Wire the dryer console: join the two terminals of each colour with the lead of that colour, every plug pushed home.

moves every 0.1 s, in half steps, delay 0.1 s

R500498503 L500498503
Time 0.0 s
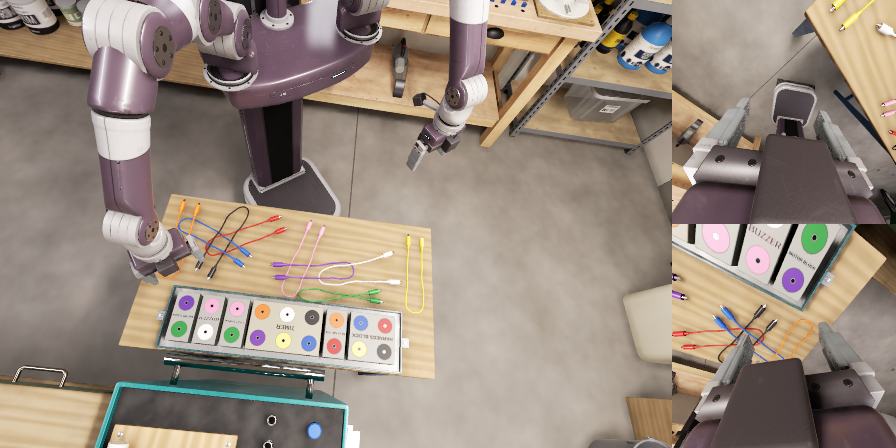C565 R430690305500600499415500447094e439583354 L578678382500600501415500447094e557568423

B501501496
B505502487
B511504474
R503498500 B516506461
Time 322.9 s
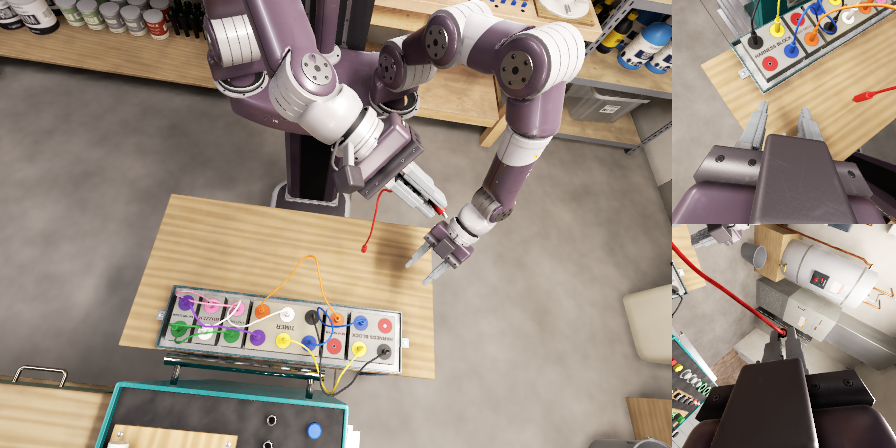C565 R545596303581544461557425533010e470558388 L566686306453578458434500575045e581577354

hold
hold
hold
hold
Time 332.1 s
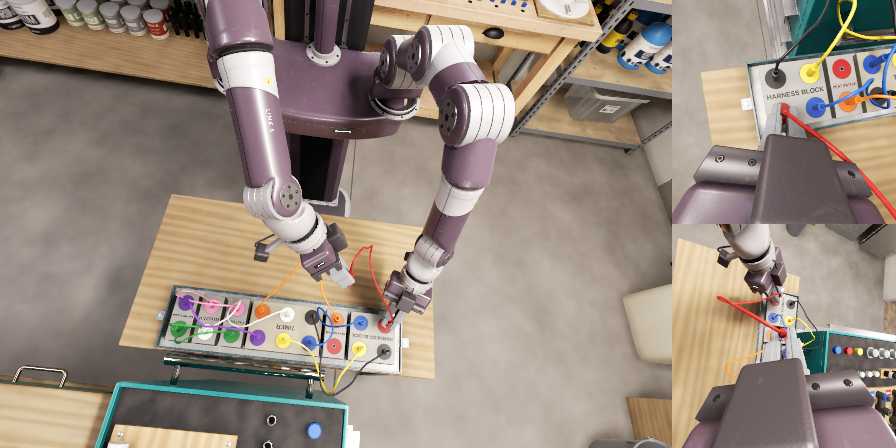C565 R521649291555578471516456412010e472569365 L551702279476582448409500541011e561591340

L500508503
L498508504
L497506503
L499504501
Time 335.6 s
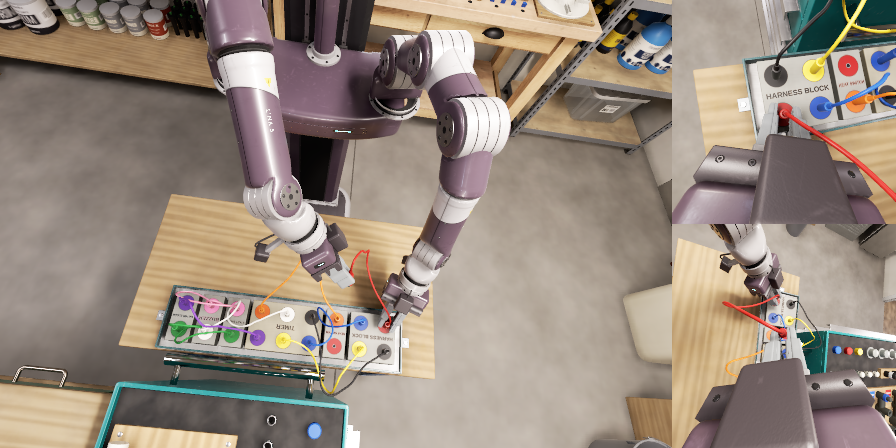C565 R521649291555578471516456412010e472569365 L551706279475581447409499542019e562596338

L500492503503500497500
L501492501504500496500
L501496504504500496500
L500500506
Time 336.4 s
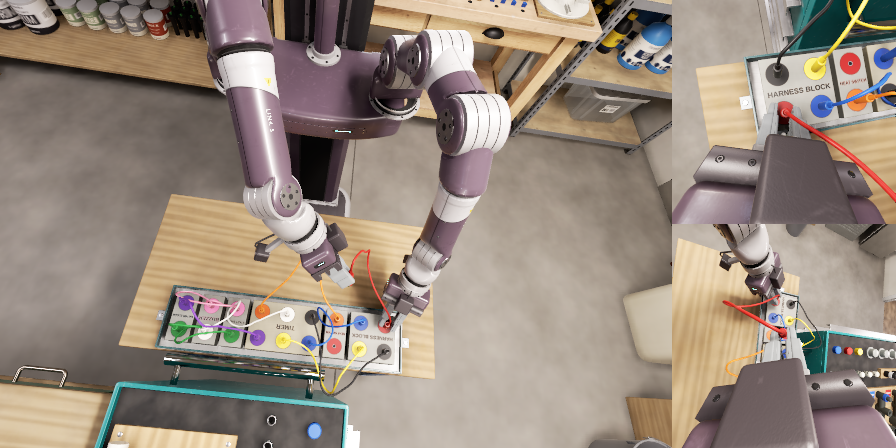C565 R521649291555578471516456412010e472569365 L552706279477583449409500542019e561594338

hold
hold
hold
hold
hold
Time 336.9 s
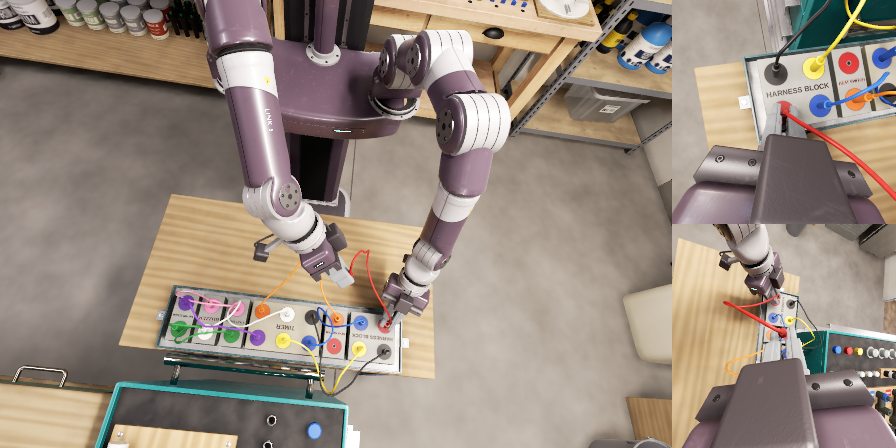C565 R521649291555578471516456412010e472569365 L551706279476583450409500542011e561594338

L501500501
L501506501
L501510501
L501516501
L503520500
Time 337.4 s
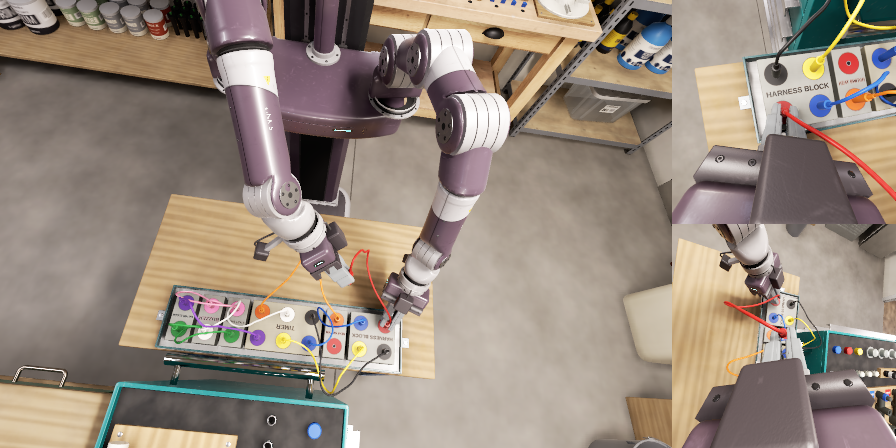C565 R521649291555578471516456412010e472569364 L551706279476583449409500542011e561595338

L503524500
L500500500501500499500
hold
hold
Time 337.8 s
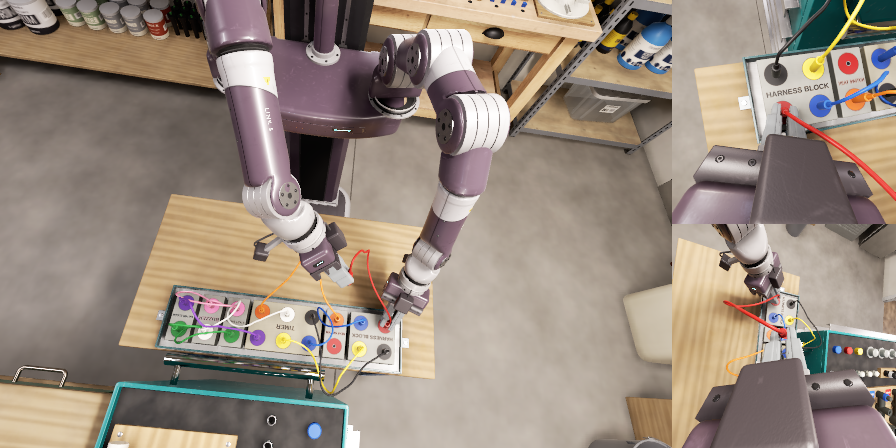C565 R521650291555578471516456412010e472569364 L551706279476583449409500542011e562595338

hold
hold
hold
L501500501501498499500
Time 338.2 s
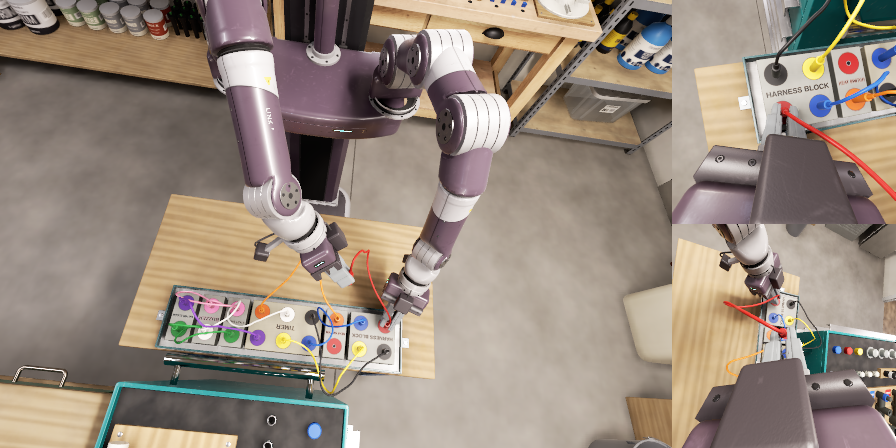C565 R521649291555578471516456412010e472569365 L551706279476583449409500542011e561595338

L501498501
hold
hold
L501498501501500499519
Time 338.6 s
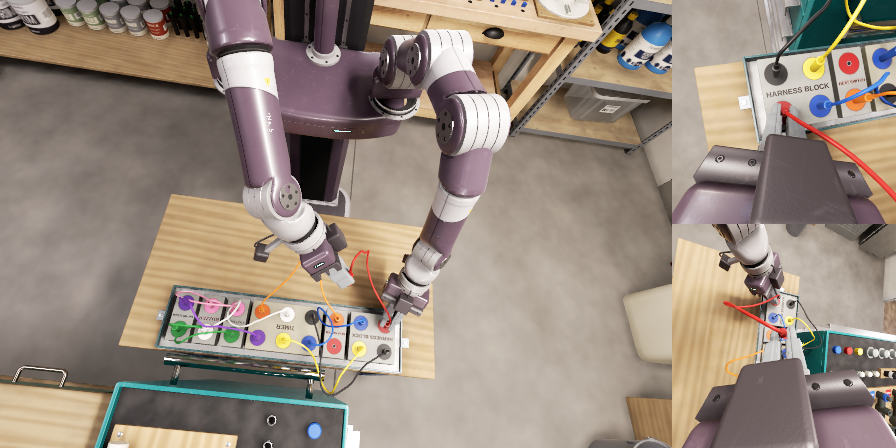C565 R521649291555578471516456412010e472569365 L551706279477583449409500542011e561594338

hold
L501498501
hold
R500504489500506500500 L501480510
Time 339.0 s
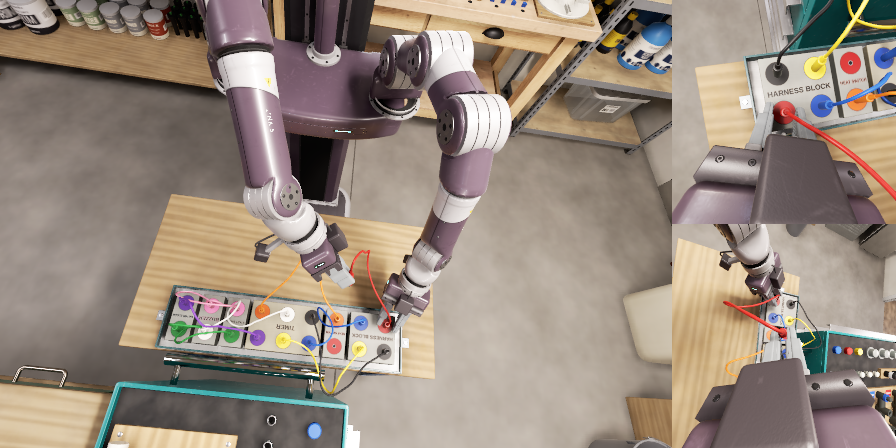C565 R521649291555578471516456412010e472569365 L552706279477583450409500542030e561594338

R501516463499518499500 L506450524
R503530442499536496500 L510416534499500501500
R505542429505556490500 L511390541497502503500
R504554436515566486500 L517378544494510508500
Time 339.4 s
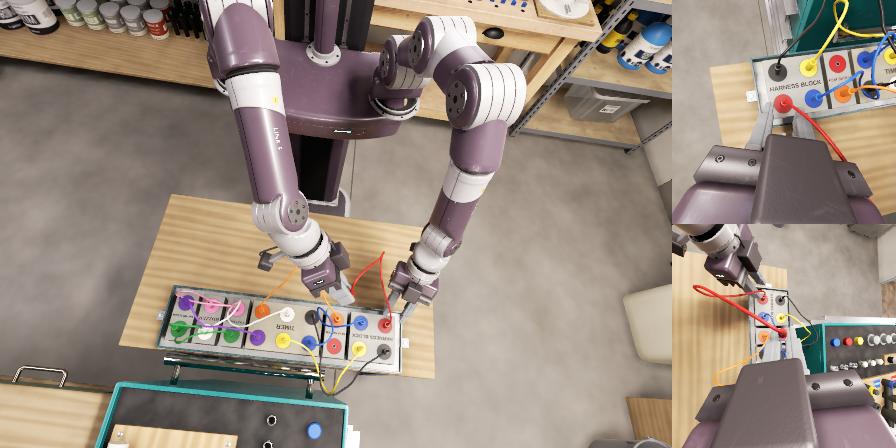C565 R522654281551578462498457410010e474573361 L553693284477583449409500542030e562585343

R502568452525566482500 L524380549491522517500
R501572466529560481500 L536392559492522518500
R501572475532554481500 L554404570500512514500
R499568484529552484500 L569416577507504504500
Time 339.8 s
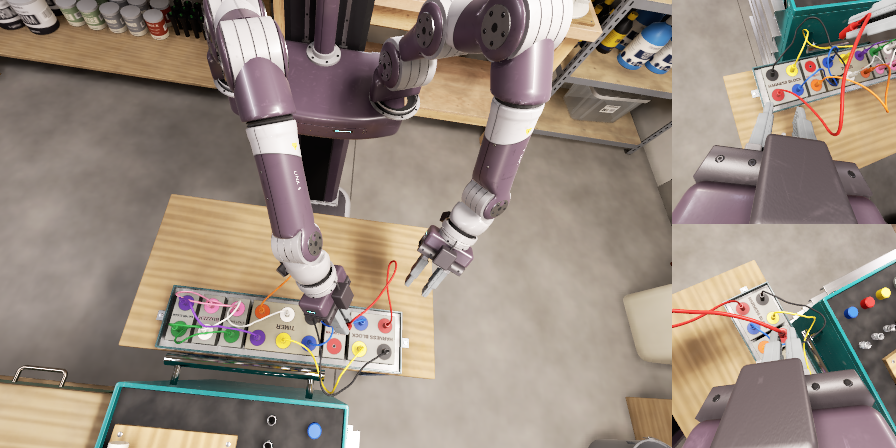C565 R522669271541580457452478415010e479583352 L561668295462577448415494552030e569566358

R497568491524550488500 L581432581516502493500
R497568494519548491500 L588444582518506484500
R497572494513546493500 L592452581518514475500
R499574496507536496500 L585458574515518475500
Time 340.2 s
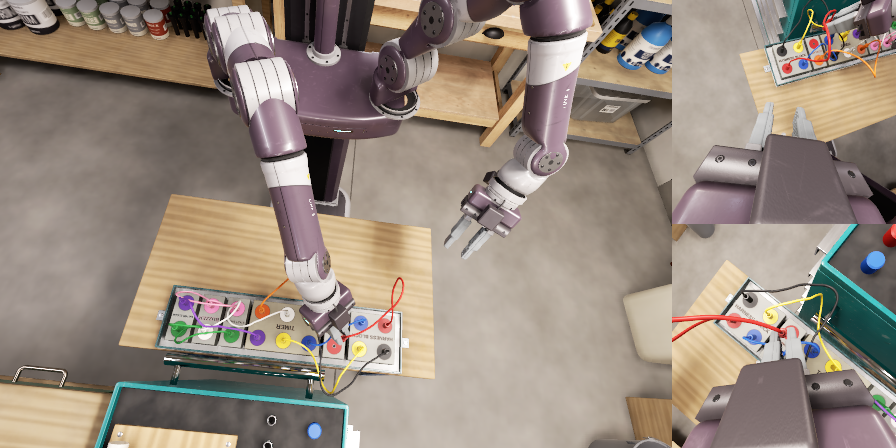C565 R522685268533584457424497435010e483594346 L579654311466583456416494554030e573555375

R499576499503518497500 L576462564511514482500
R497556500500506500500 L551472543507508490500
R497526503 L522486521504504496500
L504496507503502497500
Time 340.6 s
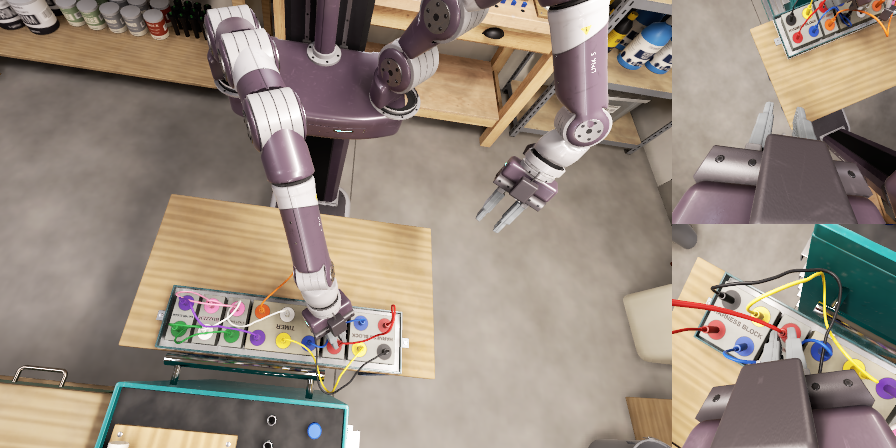C565 R522699268529585456416500445011e486605343 L593647322472589464421500561030e573552384

R497498503
hold
hold
hold
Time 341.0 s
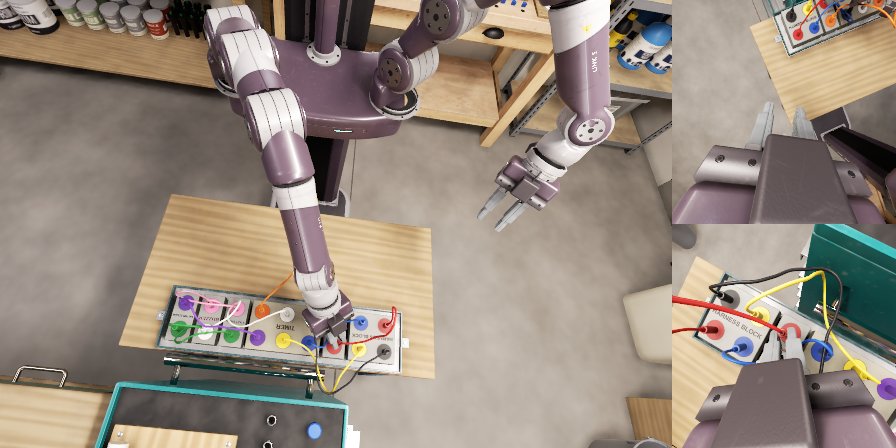C565 R522699268529585456416500445011e486606343 L593647322472590465421500562030e573552384

R498496504 L498496504
hold
hold
R497498503 L497498503
hold
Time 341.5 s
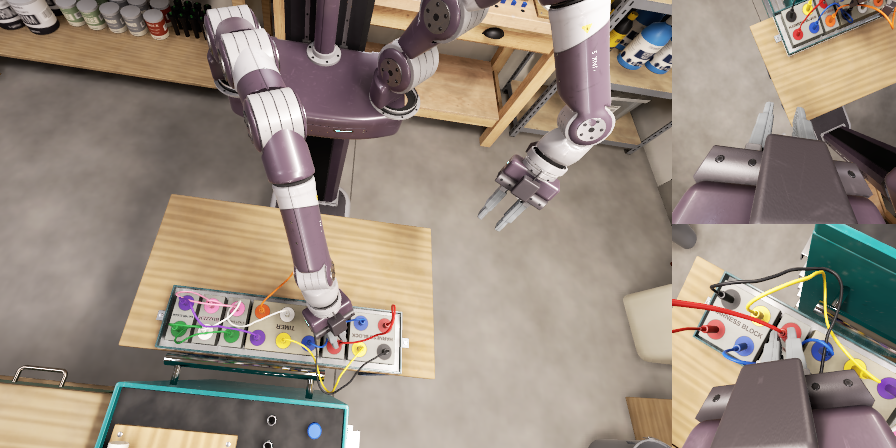C565 R522699268529585456416500445011e486606343 L593647323472590465421500562030e573551384

R496498501
R492502500
R487506498
R487504498
R490502501
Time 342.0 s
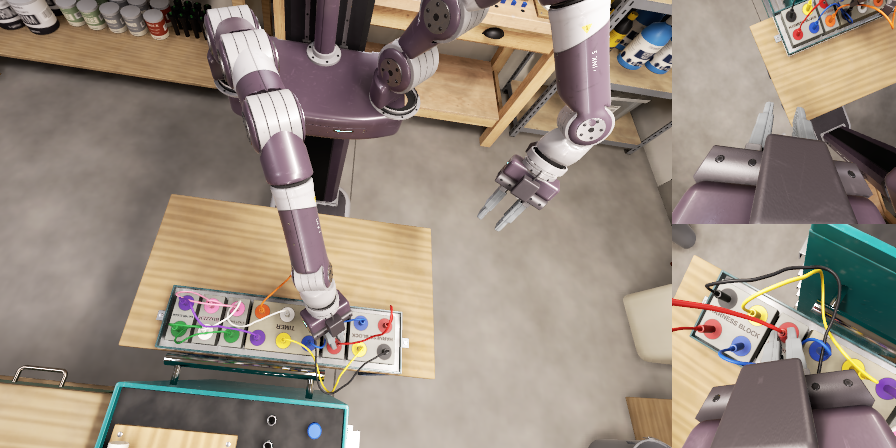C565 R521699267529585456416500445011e485606343 L593647323472590465421500562030e573551384

R494504503
R497506503
R499508501
R497508503
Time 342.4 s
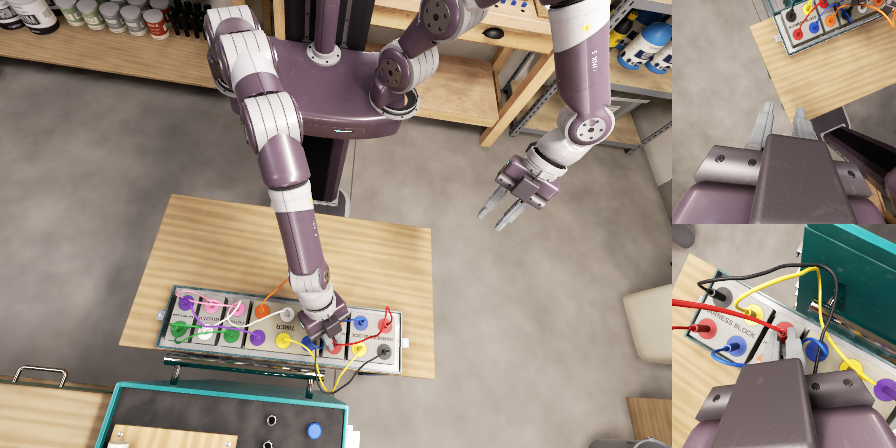C565 R520701267529585456416500445011e484607342 L593647323472590465421500562030e573551384

R497506503
R497506503
hold
hold
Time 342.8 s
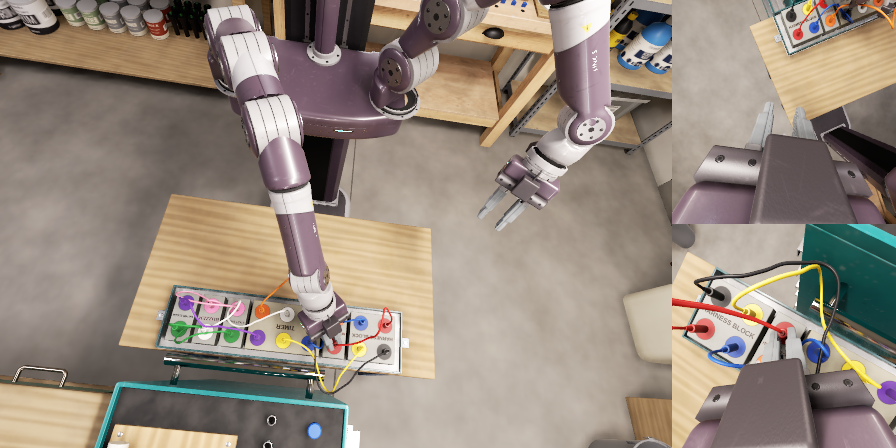C565 R520702267529585455416500445011e485608342 L593647323472590465421500562030e573551384

hold
R497506503
R497510503
R497514503
R497518503
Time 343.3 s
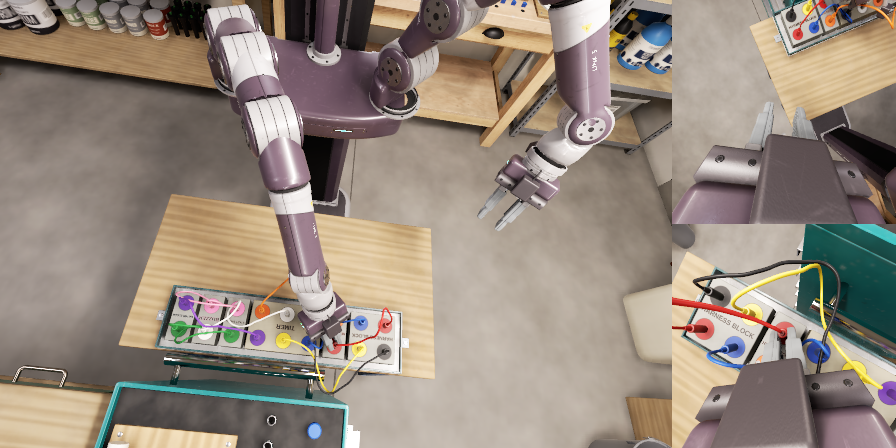C565 R520702267529585455416500445011e485609342 L593647323472590465421500562030e573552384

R497520503
R497524503
R497528503503500500500
R497526503
